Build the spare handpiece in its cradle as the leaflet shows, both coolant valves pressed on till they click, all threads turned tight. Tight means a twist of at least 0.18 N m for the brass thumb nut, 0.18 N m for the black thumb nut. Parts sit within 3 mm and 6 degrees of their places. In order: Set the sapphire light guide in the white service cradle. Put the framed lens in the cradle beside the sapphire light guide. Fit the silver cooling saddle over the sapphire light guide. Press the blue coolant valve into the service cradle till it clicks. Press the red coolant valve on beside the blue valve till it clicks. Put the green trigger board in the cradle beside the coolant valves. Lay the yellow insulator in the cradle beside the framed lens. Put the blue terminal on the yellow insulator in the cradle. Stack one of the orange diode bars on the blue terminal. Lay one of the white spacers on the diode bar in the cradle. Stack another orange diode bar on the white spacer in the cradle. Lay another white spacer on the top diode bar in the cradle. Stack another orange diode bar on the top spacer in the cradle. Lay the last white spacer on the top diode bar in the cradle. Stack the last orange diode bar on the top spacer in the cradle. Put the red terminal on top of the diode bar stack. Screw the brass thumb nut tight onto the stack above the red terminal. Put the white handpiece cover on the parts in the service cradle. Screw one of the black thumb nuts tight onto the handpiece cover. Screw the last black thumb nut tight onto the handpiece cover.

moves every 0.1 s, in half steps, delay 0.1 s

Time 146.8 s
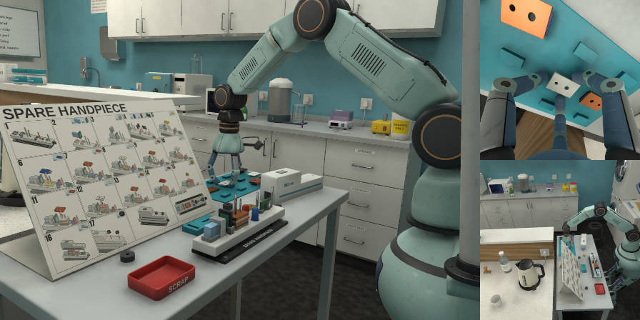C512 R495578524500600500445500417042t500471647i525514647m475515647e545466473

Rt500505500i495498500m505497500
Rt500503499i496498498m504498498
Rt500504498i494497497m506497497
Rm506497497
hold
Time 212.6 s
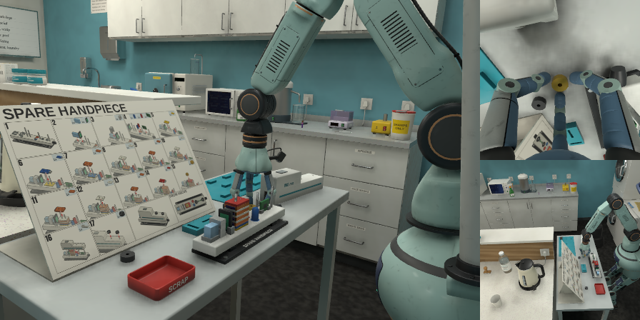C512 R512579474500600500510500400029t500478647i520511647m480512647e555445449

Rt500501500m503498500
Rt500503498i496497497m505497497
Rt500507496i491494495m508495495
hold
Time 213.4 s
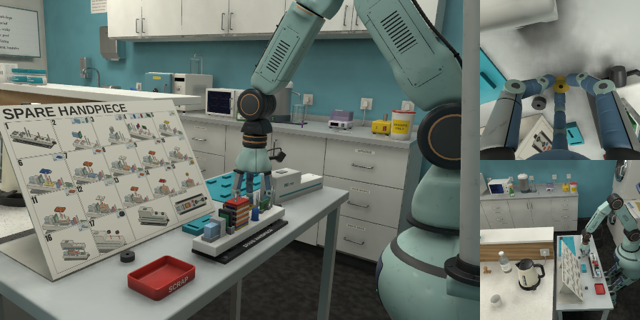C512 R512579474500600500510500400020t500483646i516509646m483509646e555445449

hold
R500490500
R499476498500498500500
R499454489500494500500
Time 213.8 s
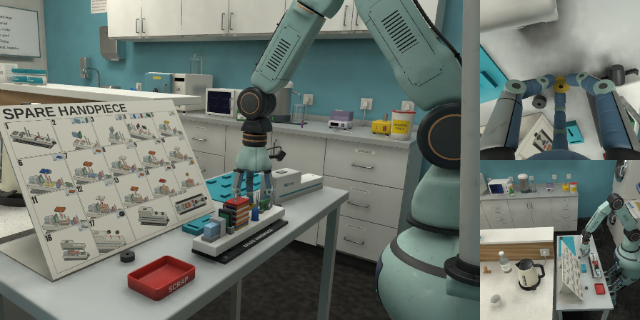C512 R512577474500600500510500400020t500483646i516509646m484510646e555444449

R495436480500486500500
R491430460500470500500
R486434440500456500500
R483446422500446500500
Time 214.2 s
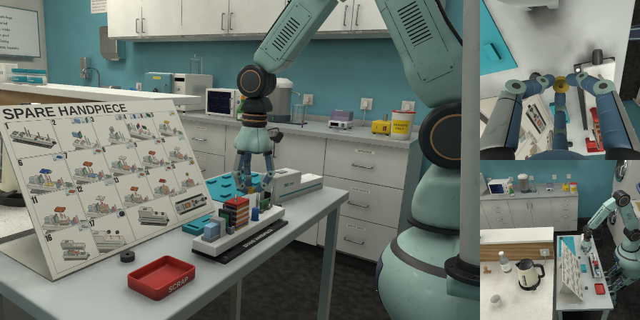C512 R511566470499600500522501402020t500483646i516509646m484510646e563438443

R481460415500440500500t500508496i490493495m508495496
R480468413500438500500t500509496i489493494m510494495
R482470411500438500500i488492494
R482472413500438500500
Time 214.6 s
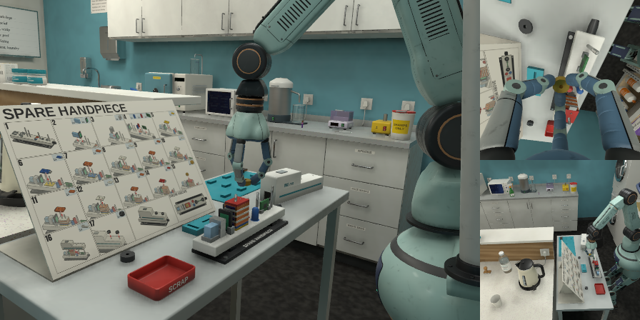C512 R506555449499600501566502425020t500483646i516509646m484510646e569434434

R482474413500438500500
R483478422500444500500
R486484433500452500500
R488494455500468500500
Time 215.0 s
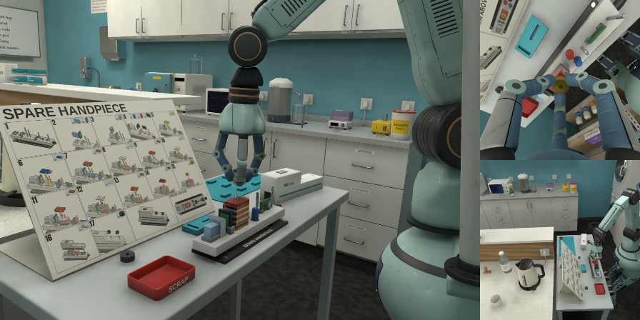C512 R502550432498600502592502460020t500483646i516509646m484509646e571433430

R493502473500480500500t500507497i490494495m508495496
R497504489t500506497i491495496m507496497
Ri492495496
hold
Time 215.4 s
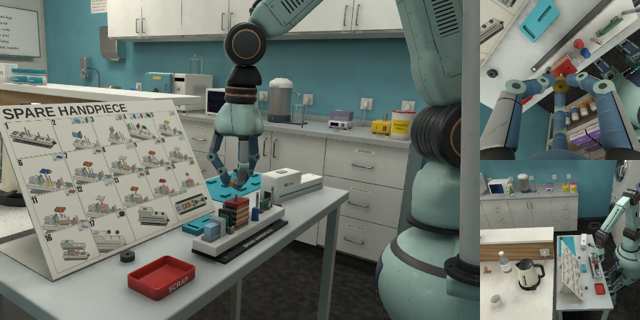C512 R501550427498600502596502473020t500483646i516509646m483509646e570433428

R500500500498500499500
hold
hold
hold
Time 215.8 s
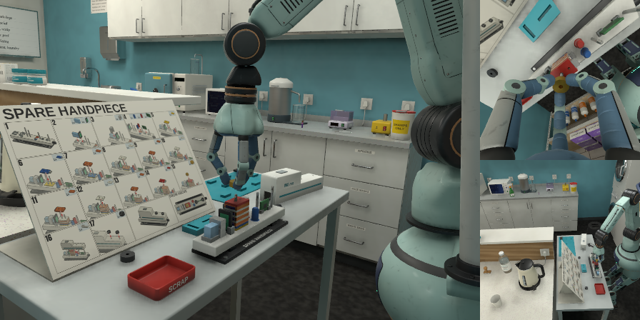C512 R501550427498600501596502473020t500483646i516509646m483509646e570433428

R502504501
R500508500
R499510502498500499500
R500510500
R500508500498500499500
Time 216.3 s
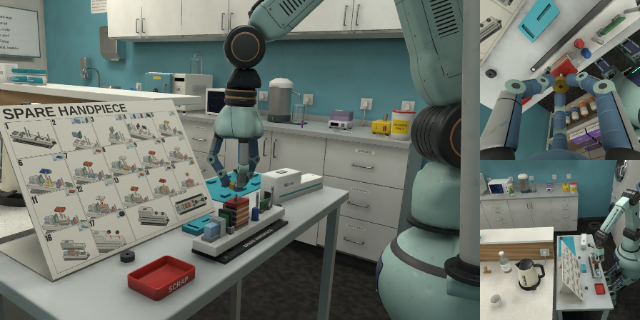C512 R501551427499600500596501473020t500483646i516509646m483509646e569433428

R500506500
R500506500i492494496m506497498
R500506500
R500506500
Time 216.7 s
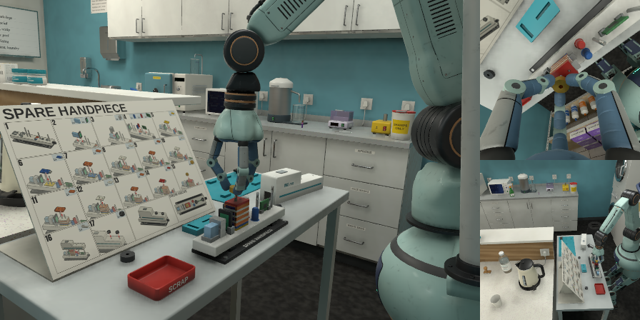C512 R501553427499600500596501472020t500483646i516509646m483509646e568434429

R500506500
R500508500
R500510500
R500510500
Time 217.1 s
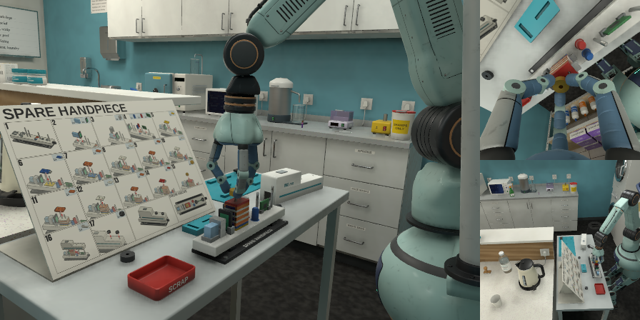C512 R501554427499600500596501473020t500483646i516509646m483510647e567434429

R500508500
hold
hold
Rt501506498m507496497
Rt501506498i491494496
Rt501506498
Rm506496497
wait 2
R501500498501534498500t501508496i489493494m509495495
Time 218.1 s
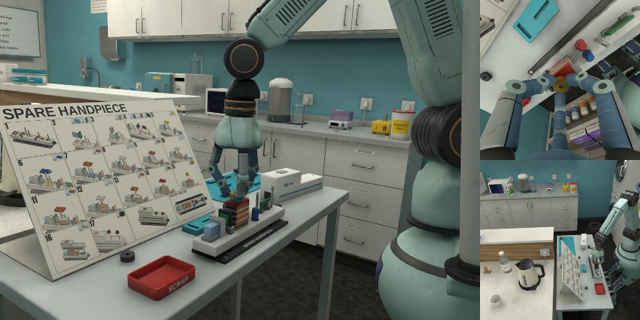C512 R501556427499600500596501473020t500483646i516509646m483510646e566435429

R503500497501570498500t501512494i484490491m515491492
R502500499499592498500t501511495i486492493m512492494
R502500499498606499500t501513494i483492491m512492493
R502500499500612500500t501514493i482492490m514491492
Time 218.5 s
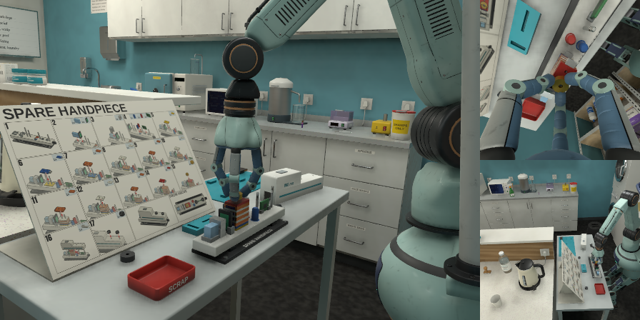C512 R502556427500600500576500435019t500483646i517506646m485509646e566435429

R501500498500614500500t501515492i481492489m515490491
R501500498500616500500t501515493i481493490
R501500498500614500500t501515493m514489492
R499500498500614500500t501515493m514489491
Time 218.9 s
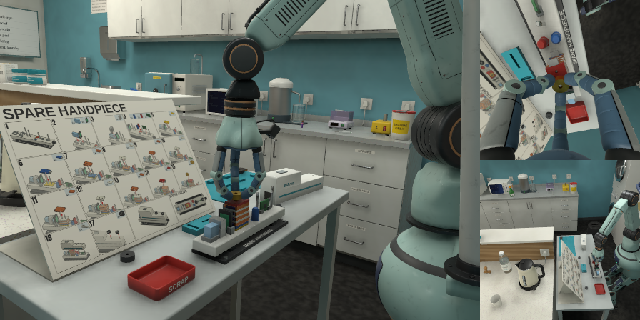C512 R502556427500600500501500400019t500483646i516506646m485510646e566435428

R499500498498616499500
R499500498499614502500
R498500499499614502500
R498500499500614500500
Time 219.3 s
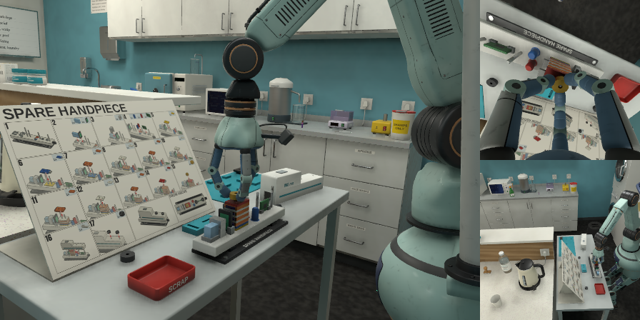C512 R502556426500600500426500433019t500483646i516506646m484509646e566435428

R498500499498614499500
R498500499499614502500t501515492i481494490m514488491
R498500499499614502500t501515492
R498500501500612500500t501515492
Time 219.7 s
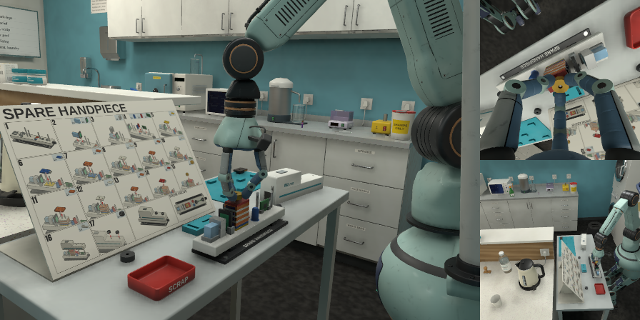C512 R502556426500600500401500513019t500483646i516507646m484509646e566435428

R499500502500614500500t501514493
R499500502500614500500
R499500502499614502500t501515493
R499500502500612500500t501515493
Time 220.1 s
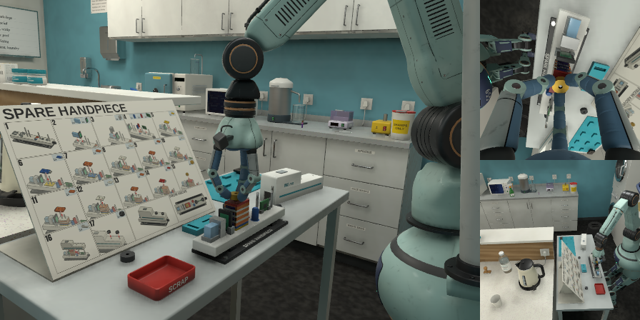C512 R502556426501600500445500583019t500483646i515508646m483508646e566435428

R501500502500614500500t501514493m516490491
R501500502500614500500t501515492i482492490
R502500501500614500500t501515492
R502500501500612500500t501515492
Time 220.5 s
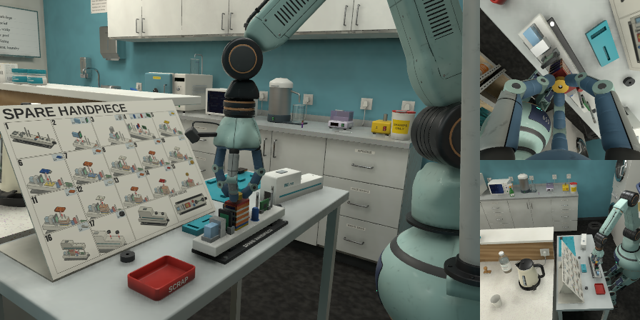C512 R501556426500600500526500596019t500483646i515508646m483508646e566435428

R504500501500612500500t501511495i486494493m512492494
R504500501500600500500t500504498i495498498m504497498
R504500501500576500500t500499500i501501500m499500500
R502500499500514500500t500497500i502502500m497501500
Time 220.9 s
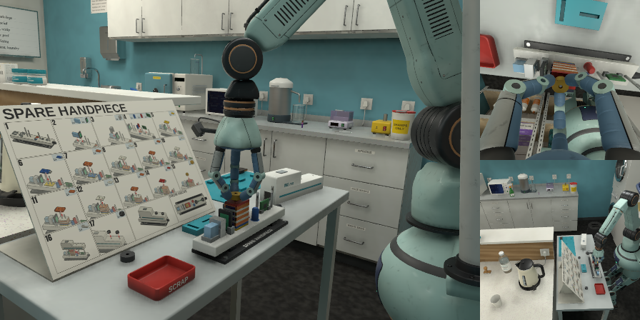C512 R501556426500600500583500555019t500483646i515508646m484509646e566435429

R502500499500450500500t500497500i502502500m497501500
R502500501500412500500
R500500500500392500500m499500500
R500500500500386500500
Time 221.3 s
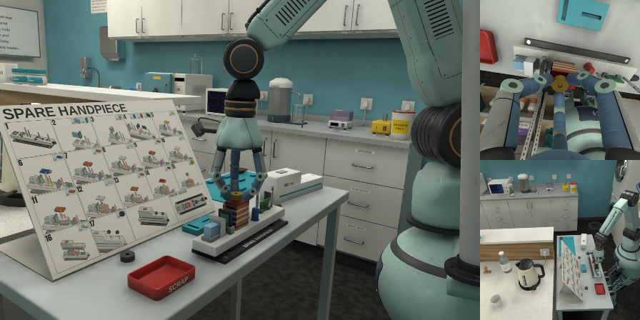C512 R502556426500600500581500559025t500480646i518510646m481510646e566435429

R500500500502384501500
R500500500502386501500t500499500m500501500
R500500500500386500500i501501500
R500500500501384498500
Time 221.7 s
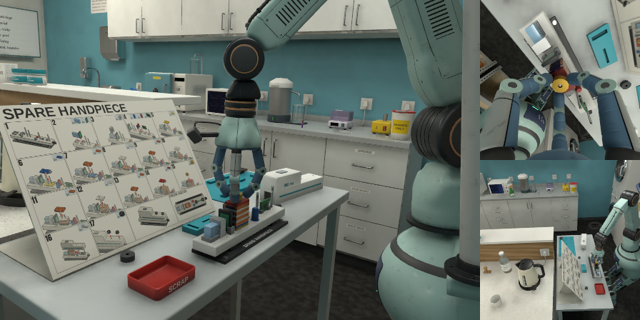C512 R502556426500600500499500600027t500479646i518510646m480510646e566435428

R500500500500384500500t500499500
R500500500500384500500
R500500500500386500500i501501500m500501500
R500500500500386500500
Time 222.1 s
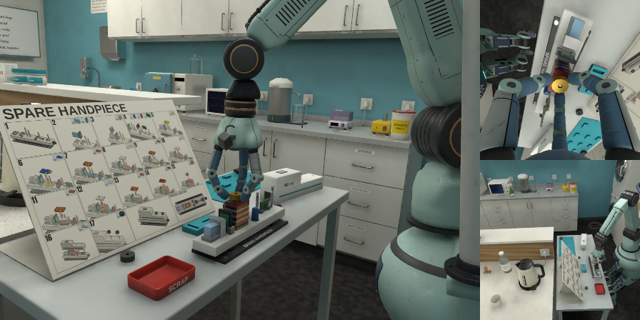C512 R502556426500600500423500563028t500478646i519511646m480511646e566435428

R500500500500384500500
R500500500500386500500
R500500500500386500500
R500500500502386501500
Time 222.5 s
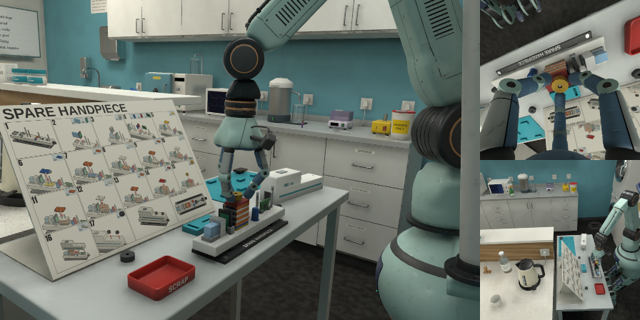C512 R502556426500600499402500483029t500478646i520512646m480511646e566435429

R500500500502386501500
R500500500501384498500
R500500500501384498500
R498500499500386500500
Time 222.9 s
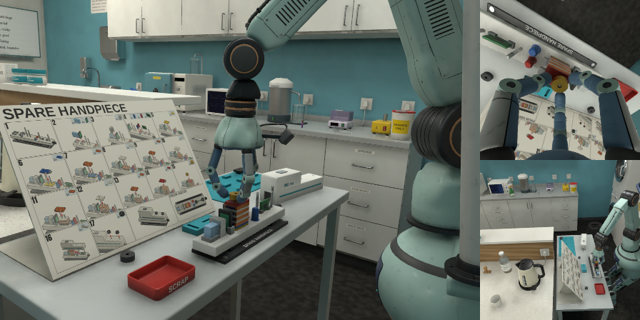C512 R502556426500600500449500414029t500478646i520512646m480511646e566435429

R500500500500386500500
R500500500500384500500
R500500500500384500500
R500500500500386500500
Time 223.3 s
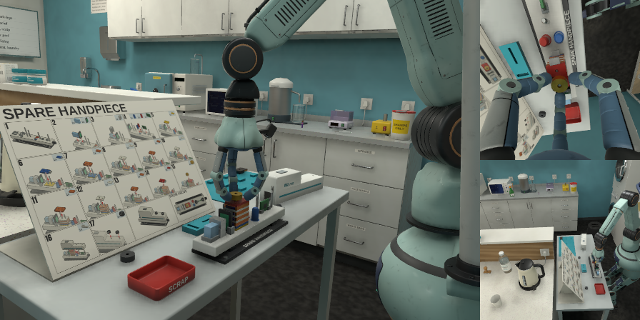C512 R502556426501600500522500403029t500478646i520512646m480511646e566435428

R500500500499388502500t500504500i496498500m503498500
R500500500499400502500
R500500500500418500500m503498500
R500500500500452500500t500499500i500499500m499500500
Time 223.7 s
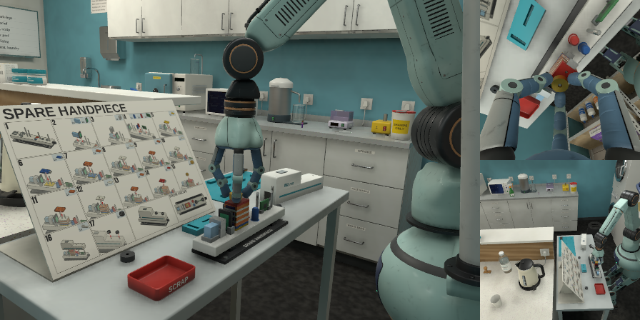C512 R502556426500600499591500459025t500480646i518510646m482510646e566435429

R500500500500482500500t500505498i494496497m506496497
Rt500511495i487492493m513493493
Rt500510496
R500500500500506500500i489494494
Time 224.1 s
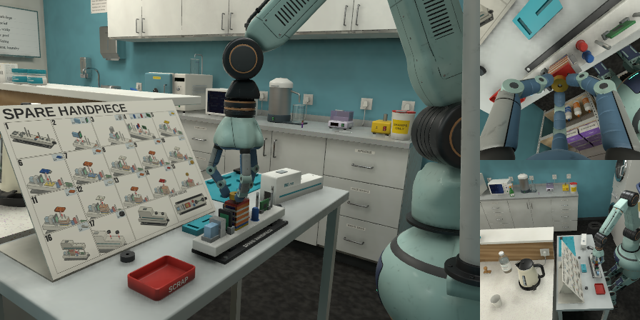C512 R502556426500600499598499480021t500481646i516509646m484509645e566435429

R500500500500534500500m511495495
R500500500500568500500
R499500502500594500500
R502500501500606500500t500509496i488493494m511494495
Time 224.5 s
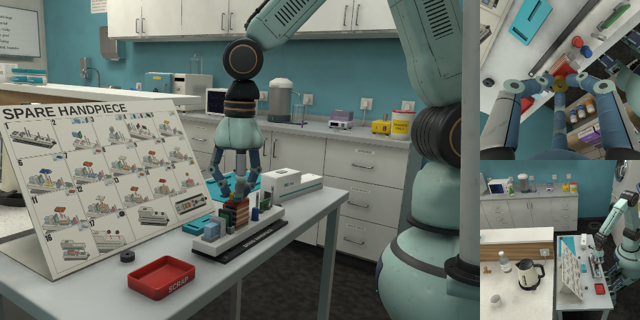C512 R502556426500600499590500456020t500482646i516509646m485509645e566435429

R502500501500614500500t500510495i486492492m513492493
R502500501500616500500t500512494i484491491m515491492
R502500501500616500500m516491491
R502500501500614500500t500512494
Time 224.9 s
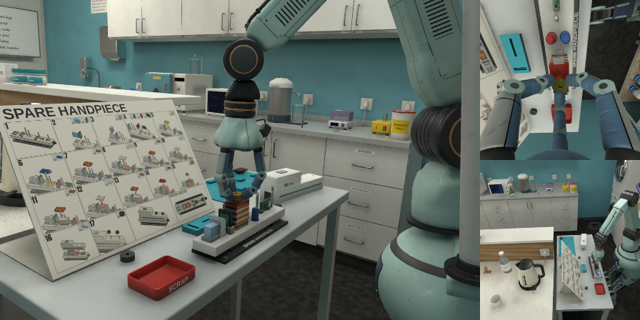C512 R502556426500600500528500404019t500482645i515509645m485508645e566435429

R502500501500614500500
R500500500498616499500
R500500500498616499500
R500498500500616500500
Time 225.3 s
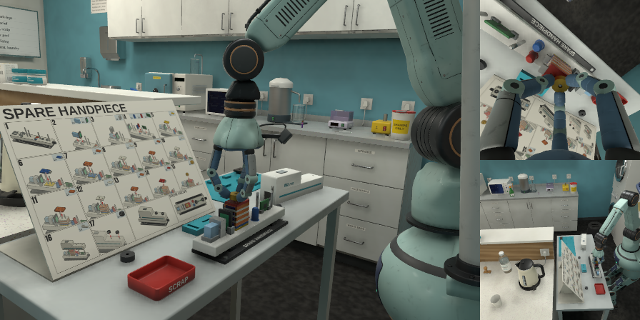C512 R502556427500600500445500416019t500483645i515509645m485508645e566435429

R501498498500616500500
R501500498500616500500
R500500500500614500500
R501498498500614500500
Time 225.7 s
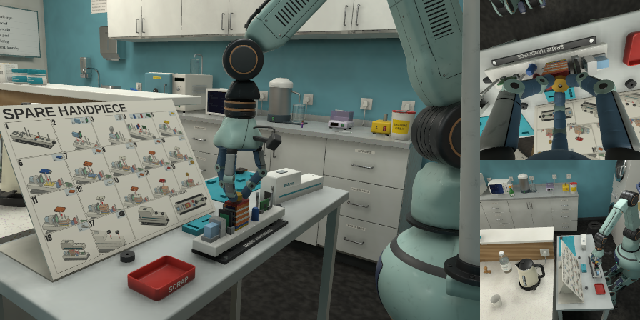C512 R502556427500600500401500488019t500483645i515509645m485508645e565435428

R501500498499614502500
R500500500499614502500
R500498500500616500500
R498500499498616499500
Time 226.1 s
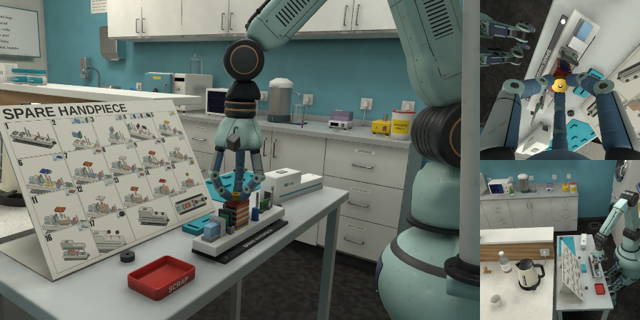C512 R502556427500600500426500568019t500483645i516509645m485508645e566435428

R498500499499616502500
R500498500499614502500
R498500499500614500500
R498500499500616500500
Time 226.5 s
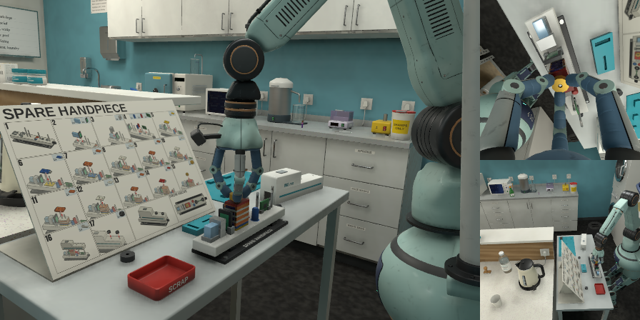C512 R502556426500600500504500600019t500483645i516509645m485508645e566435429

R500498500500616500500
R499500502500614500500t500509496i487493493m512494494
R499500502500600500500t500503499i495498498m504498498
R500498500500576500500t500499500i501501500m499501500
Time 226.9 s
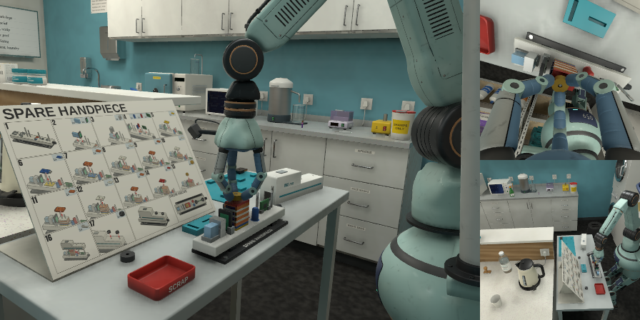C512 R502556426500600500571500570019t500482645i516509645m485508645e565435428

R500500500500514500500t500498500i502501500m498501500
R499500502500450500500
R499500502500410500500
R500500500500392500500
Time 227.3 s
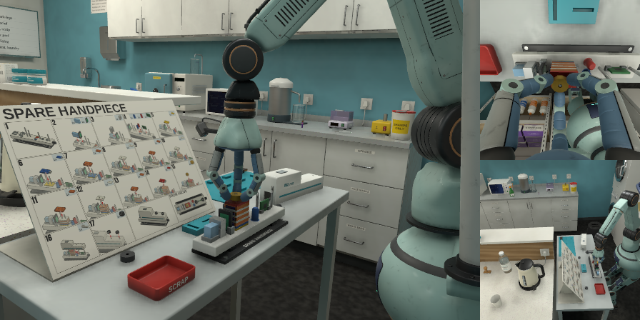C512 R502556426500600500586500551024t500480646i517510646m482509646e565435429

R500500500500386500500
R500500500500386500500
R500500500500384500500
R500500500500386500500
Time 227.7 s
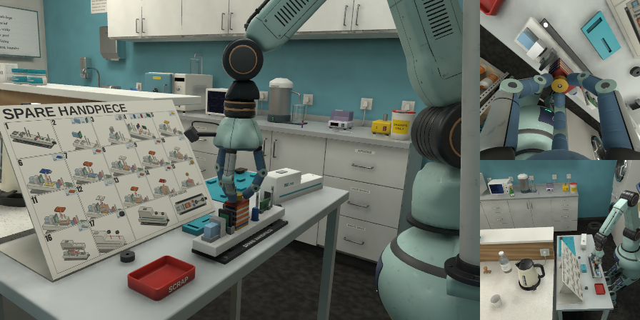C512 R502556426500600500520500598024t500480646i518510646m482509645e565435429

R500500500500386500500
R500500500500386500500
R500500500500384500500
R500500500500384500500
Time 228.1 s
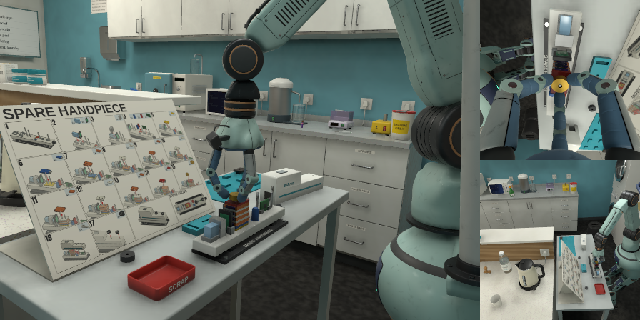C512 R502556426500600500448500585025t500480646i518510646m482509645e566435429

R500500500500386500500
R500500500500384500500
R500500500500384500500
R500500500500384500500
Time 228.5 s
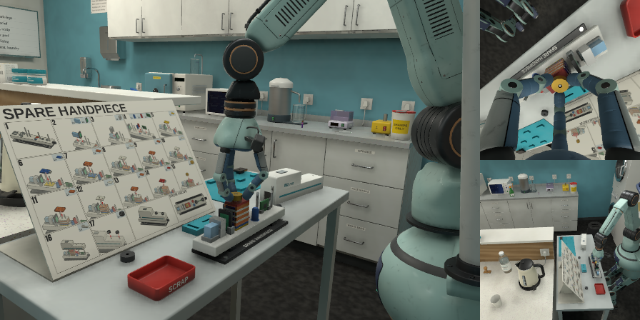C512 R502556426500600500400500505025t500480646i518510646m482510645e566435429

R500500500502384501500
R500500500502384501500
R500500500501386498500
R500500500501386498500
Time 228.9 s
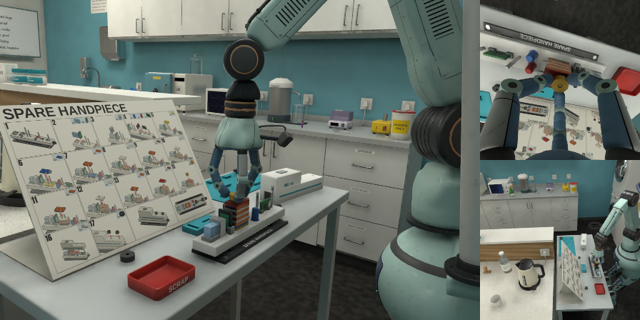C512 R502556426500600500432500427025t500480646i518510646m482510645e566435428

R500500500500384500500
R500500500500384500500
R500500500500386500500
R500500500500386500500
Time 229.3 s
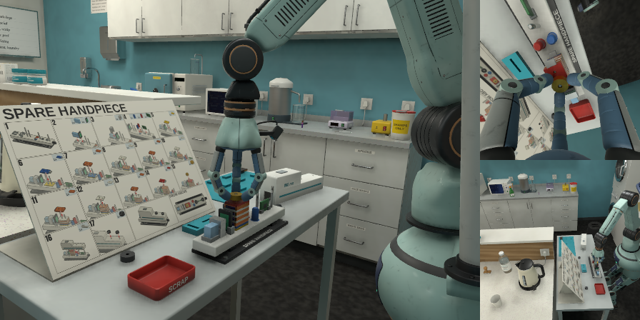C512 R502556426500600500512500401025t500480646i518510646m482510645e565435429

R500500500500384500500
R500500500500388500500t500503501i498499501m498502501
R500500500500400500500
R500500500500418500500t500498501i497499501
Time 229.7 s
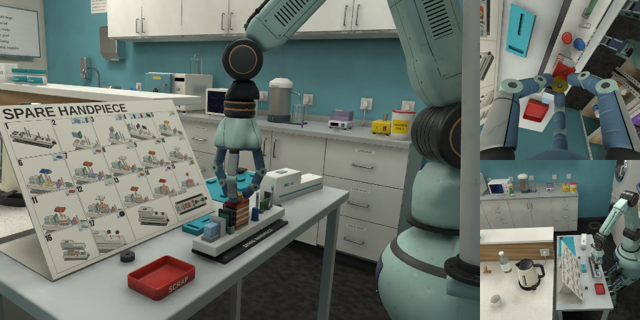C512 R502556426501600500583499444024t500480646i518510646m482510645e565435429

R500500500500452500500t500502499i497499499m504498499
Rt500508496i490494494m512493495
Rt500514493i484490490m518490491
R500500500499500502500t500509496i489493494m511494495
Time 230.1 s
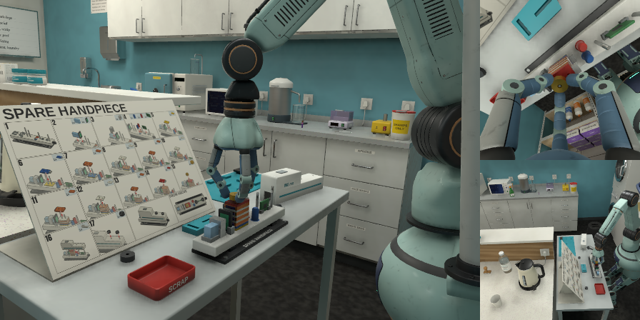C512 R502556427501600500598499479023t500480647i516510647m482510646e565435429

Ri490493494
Rm509494495
R500498500500506500500
R500498500501534498500
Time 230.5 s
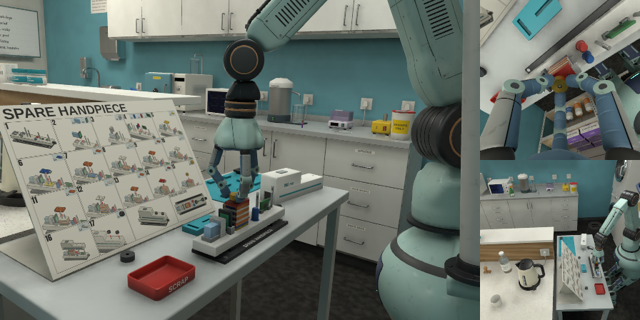C512 R502556427500600500598500479020t500482646i515509645m484509645e566435429

R501498498501566498500
R500498500500592500500
R500498500500608500500
R500498500500614500500t500510495i488493493m511492494
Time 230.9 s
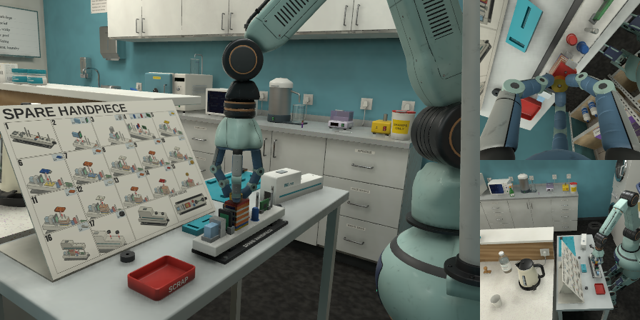C512 R502556426500600500580499440020t500482646i515509646m485510645e566435429

R500498500500614500500t500512494i486492492m512491493
R500498500500614500500t500513494i485491491m514490492
R500498500500616500500
R500498500500616500500
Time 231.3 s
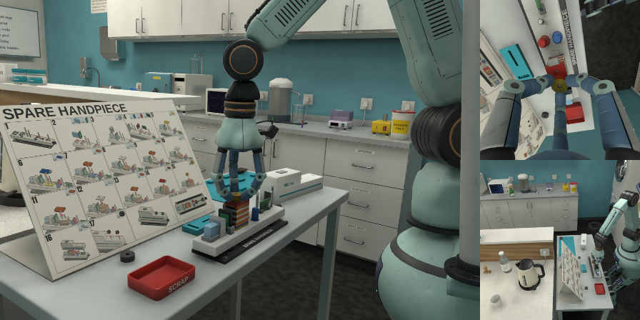C512 R502556426500600500517500402019t500482646i515509645m485510645e565435429

R500498500500614500500
R500498500500616500500
R500498500500616500500
R502498501500614500500
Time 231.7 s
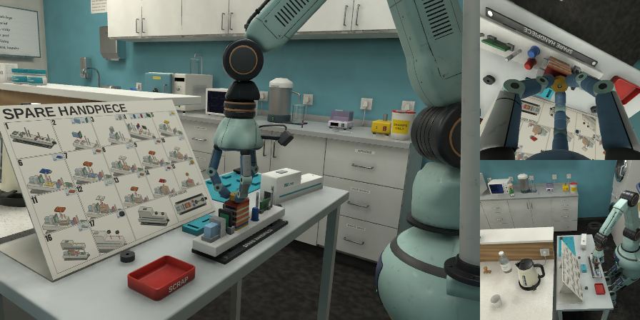C512 R502556426500600500428500430019t500482646i515509645m485510645e565435428

R502498501500614500500
R502498501500616500500
R500498500500616500500m513489492
R500498500499616502500
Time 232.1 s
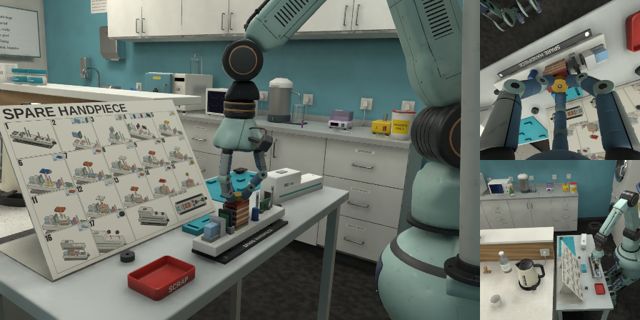C512 R502557426501600500400501498019t500483646i515509645m485510645e565435428

R502498501499614502500
R502498501500616500500
R502498501500616500500
R501498498500616500500
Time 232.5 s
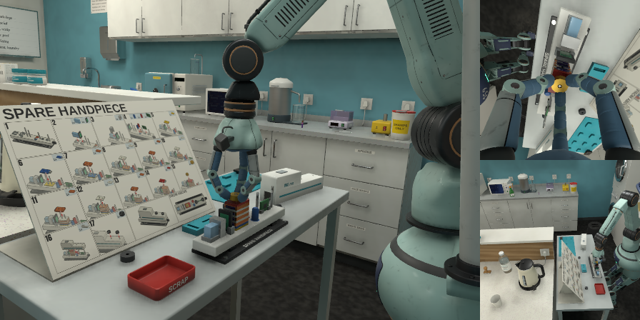C512 R502557426500600500442500582019t500482646i515509645m485509645e565435428

R501498498500616500500
R500498500499614502500
R501498498499614502500
R501498498500614500500
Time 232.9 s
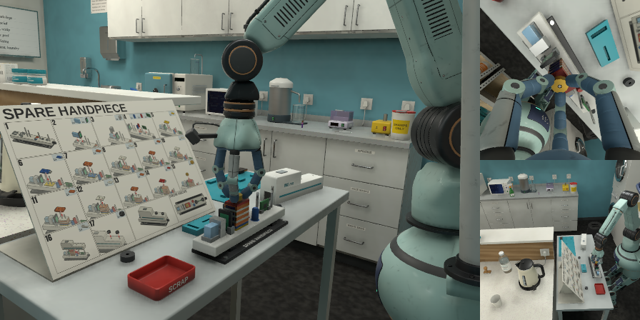C512 R502557427500600500525500597019t500482646i514509645m485509645e565435429

R500498500500612500500t500509496i489493494m510491494
R501498498500602500500t500503498i496497498m504497498
R501498498500576500500t500499500i501501500m499500500
R500498500500514500500t500498500i502501500m498501500
